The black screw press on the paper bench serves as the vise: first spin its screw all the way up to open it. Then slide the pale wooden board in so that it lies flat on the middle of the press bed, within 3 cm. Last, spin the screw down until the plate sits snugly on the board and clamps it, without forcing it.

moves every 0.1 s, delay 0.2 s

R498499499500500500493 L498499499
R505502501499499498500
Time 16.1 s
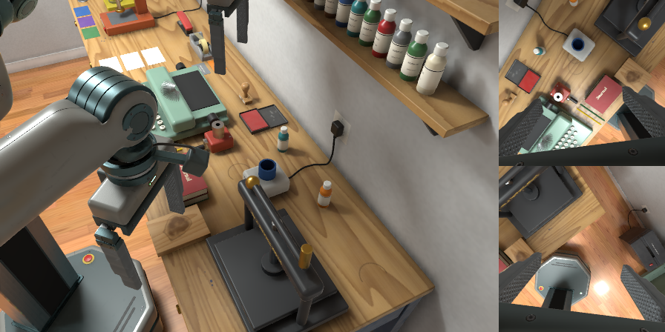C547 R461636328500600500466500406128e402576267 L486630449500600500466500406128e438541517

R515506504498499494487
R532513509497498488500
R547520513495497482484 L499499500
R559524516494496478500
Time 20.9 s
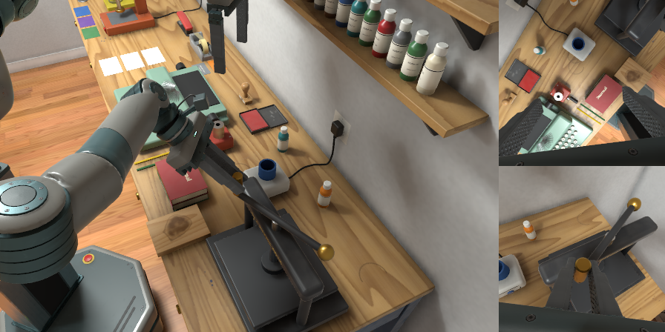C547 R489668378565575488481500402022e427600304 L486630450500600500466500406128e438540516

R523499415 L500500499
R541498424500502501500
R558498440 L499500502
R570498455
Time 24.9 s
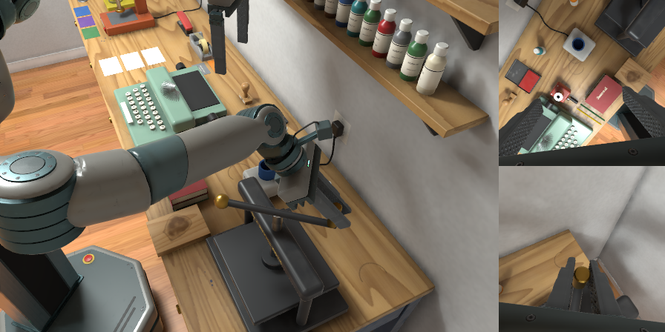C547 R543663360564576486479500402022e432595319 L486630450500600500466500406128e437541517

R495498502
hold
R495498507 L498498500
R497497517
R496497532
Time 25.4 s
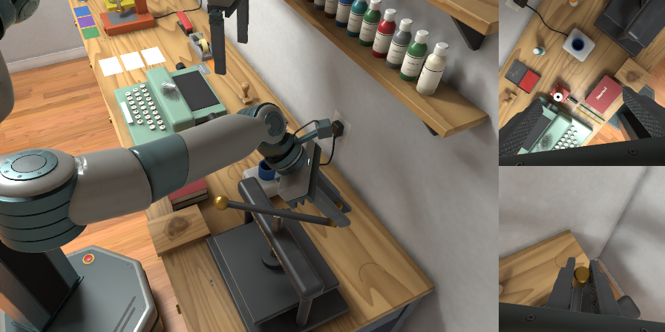C547 R543663360564576486479500402022e432595319 L486630449500600500466500406128e438541517

R494497547
R485496559
R471496567 L498499500
R455496565
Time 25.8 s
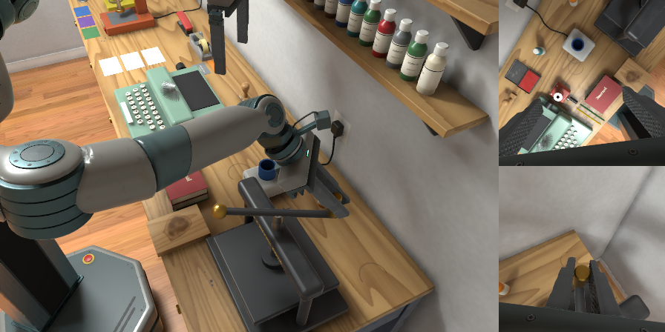C547 R543663367564576487479500402022e433596325 L486630449500600500466500406128e438541517

R439496556
R427496540e499491493
R419496521
R417496500
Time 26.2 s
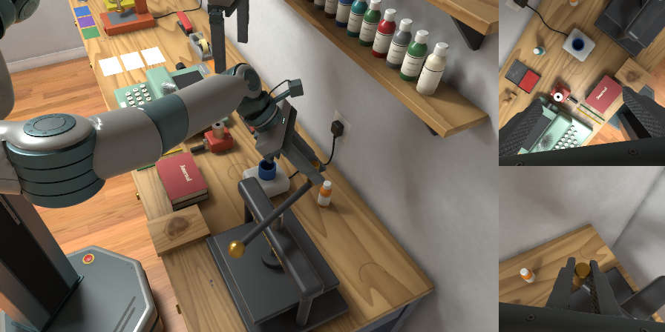C547 R529662390565575486479500402022e434592332 L486630449500600500466500406128e438541516

R418497479
R426497458
R438497440
R456497425 L498499498
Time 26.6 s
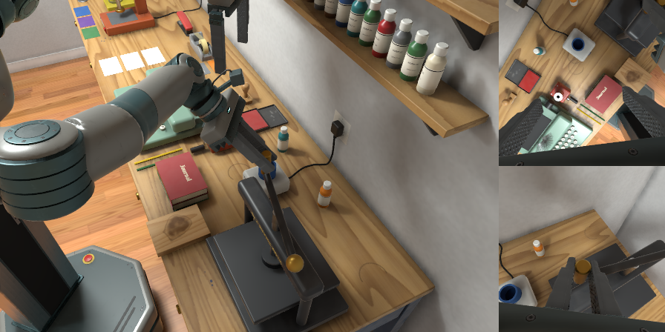C547 R505661393565575487480500402022e433589324 L486630450500600500466500406128e438540516

R475497416
R497498414
R517498416
R536498424 L499499500
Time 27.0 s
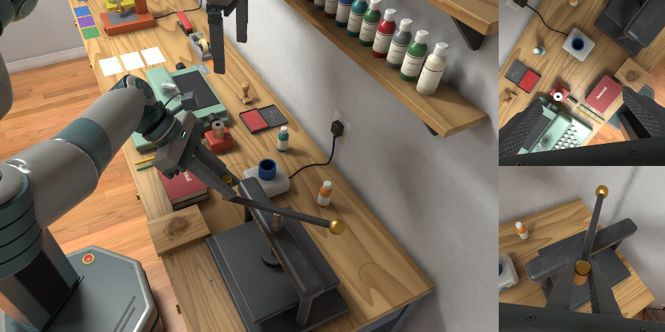C547 R487661368565575487480500402021e423585294 L486630449500600500466500406128e438540516

R552498435
R565498451 L499499500
R575498468
R579497489
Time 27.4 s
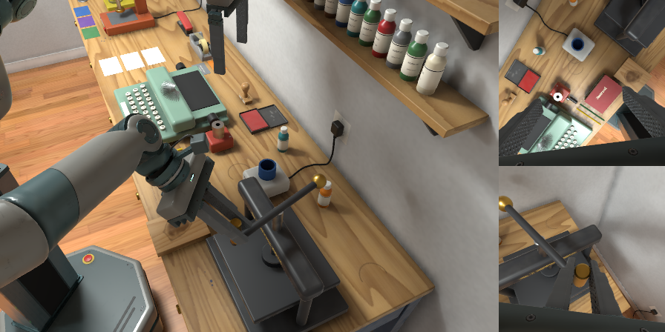C547 R500660344564576487480500402022e416585282 L486630449500600500466500406128e438541517

R579497509
R574496530
R564496549
R549496566
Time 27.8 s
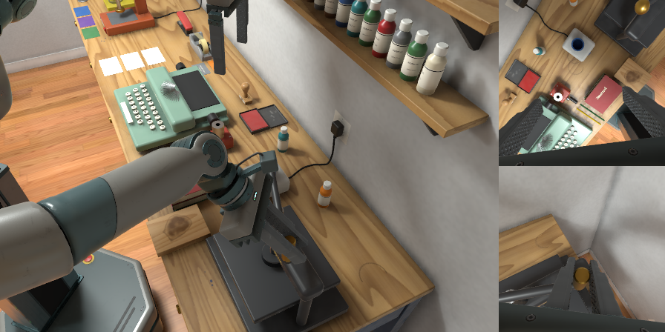C547 R526660340563577487480500402022e424587297 L486630449500600500466500406128e438541516

R531496579
R510496586 L497498500
R488495586
R469495579
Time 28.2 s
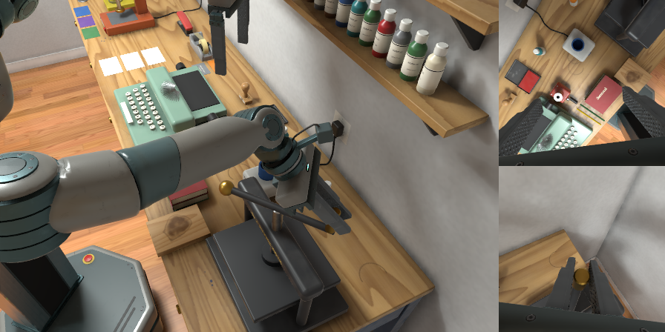C547 R544659361563576487479500402022e433591324 L487630449500600500466500406128e438541517

R451495569
R437496554 L498498498
R425496539
R419497519
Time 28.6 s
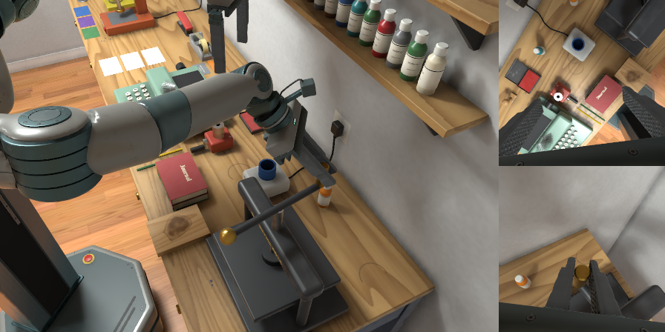C547 R537659384564575486479500402022e434590333 L486630450500600500466500406128e438540517

R416497499
R419497478e492489455
R426497458
R440497440
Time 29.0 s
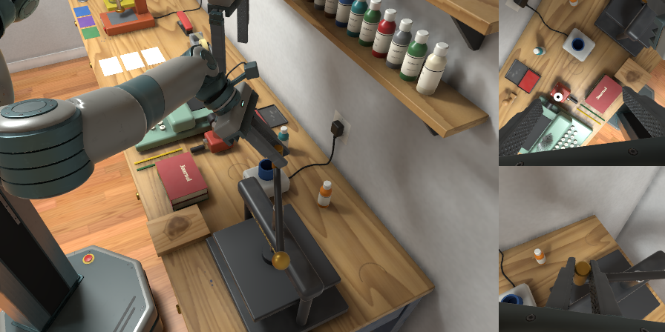C547 R508658393565574487480500402022e432582324 L486630450500600500466500406128e438540516

R457497424
R478497415 L499499498
R498498412 L500500497
R519498417 L499500499
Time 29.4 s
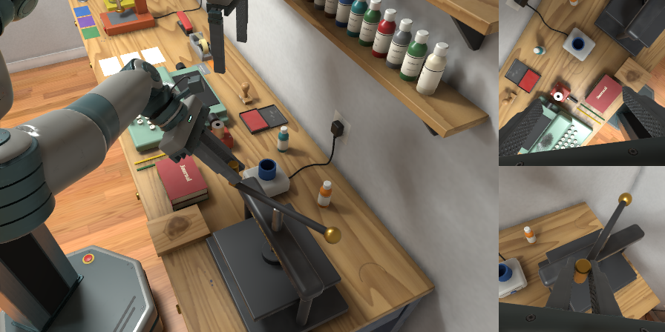C547 R490657379565575487480500402022e428580308 L486630450500600500466500406128e438540516

R537498424
R553498438
R566498453 L499499501
R570498471
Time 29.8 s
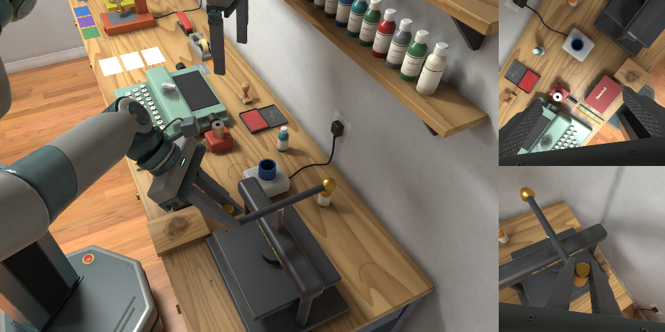C547 R495656348564576487480500402022e416579283 L486630449500600500466500406128e438540516

R567497488
R555497500
R541498507
R528498510
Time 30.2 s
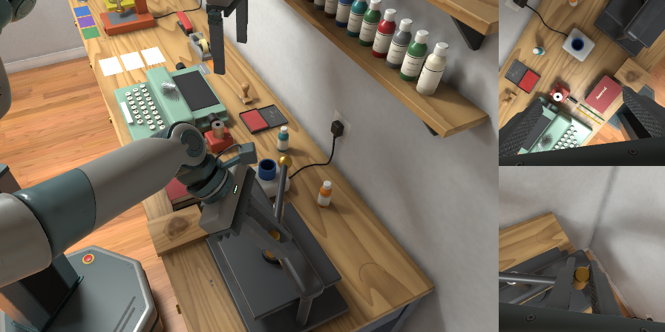C547 R517656339563576486479500402022e420581289 L486630449500600500466500406128e438540516

R517498509
R510498508
hold
hold
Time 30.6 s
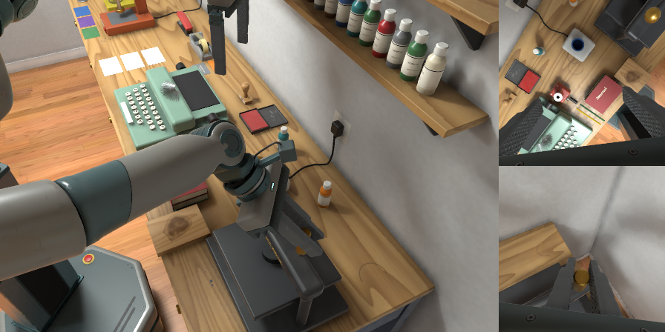C547 R528656340564576486479500402022e423583295 L486630449500600500466500406128e438540517

hold
hold
hold
R495499503500500500529
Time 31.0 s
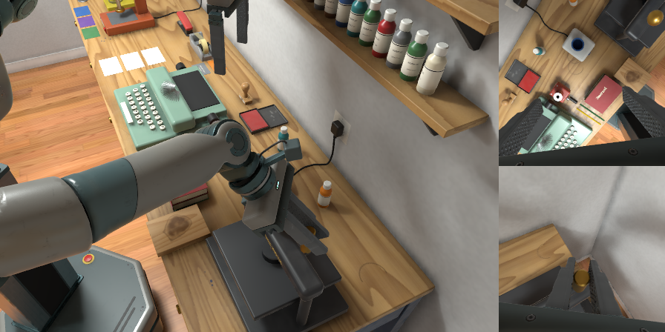C547 R529656341564576486479500402022e423583295 L486630449500600500466500406128e438540517

R492497502500500500534
R485490503
R479480501500500500514
R467472506500499501500 L498498499
R456472512500498503507
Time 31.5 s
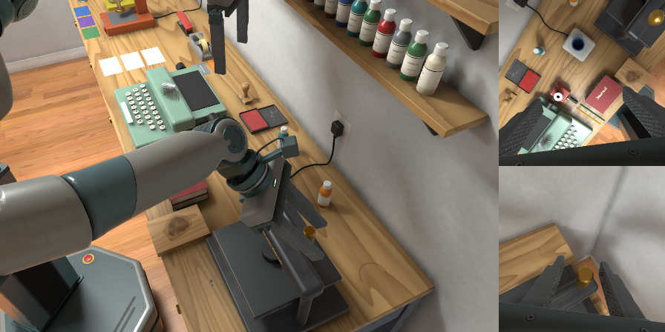C547 R526654342564576486479500402066e422581294 L486630450500600500466500406128e438540517

R447490521499495506500e492480492
R442514530499491510507
R441535535498489514500 L499500500
R441543536498488515508
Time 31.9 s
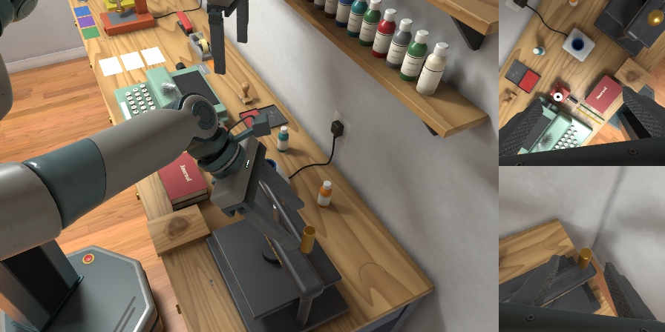C547 R512648347562578488483499401080e419573290 L486630449500600500466500406128e438540517

R442547536498488516500
R441547535499487516507
R441546536499487515500
R440545536499487515507 L497498499
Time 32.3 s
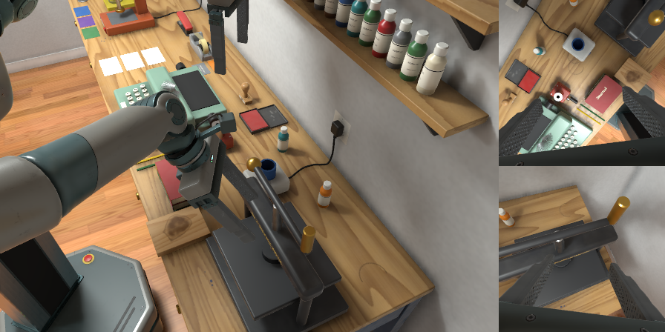C547 R493662359549587494497495400095e421578292 L486630449500600500466500406128e438541516

R441545536499488515500
R441545536499488515507e512521522
R442544535498488515500e512524524
R441544535498487515507e513527527
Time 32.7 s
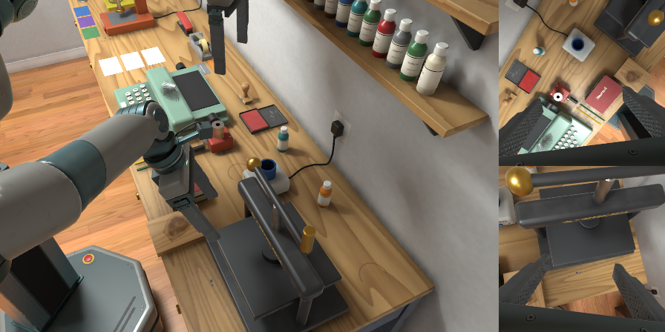C547 R473678371534594499513494401109e425585298 L486630449500600500466500406128e438540517

R441544534498487515500e511532527
R442543534499487515506e510533529
R445541532499489514500e509532531
R450537529499490513500
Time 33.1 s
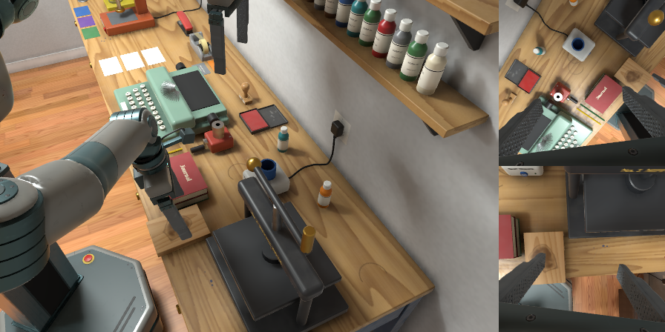C547 R456691382519598500527495404115e428592305 L486630449500600500466500406128e438540516

R460528523499492510500
R470521516500494507500
R482511508500496504500
R491504503500498502503
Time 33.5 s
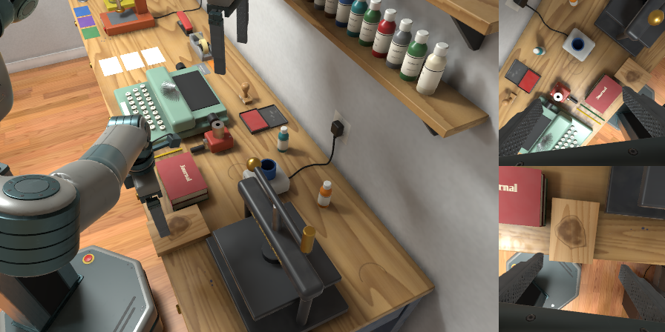C547 R438706393503600500540499408121e431604316 L486630449500600500466500406128e438540516

R497500500
hold
hold
R499499500
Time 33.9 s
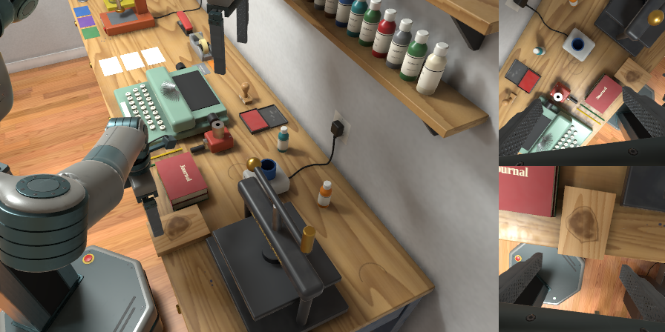C547 R435708394500600500543500410124e431605317 L486630449500600500466500406128e438540516

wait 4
R498498499
hold
hold
R498499499
hold
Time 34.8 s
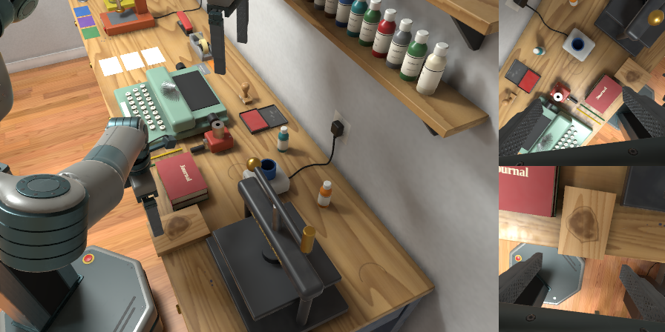C547 R434707395500600500543500410124e431605317 L486630449500600500466500406128e438540516

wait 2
R499511499
R499525499
R498542499
R498552499
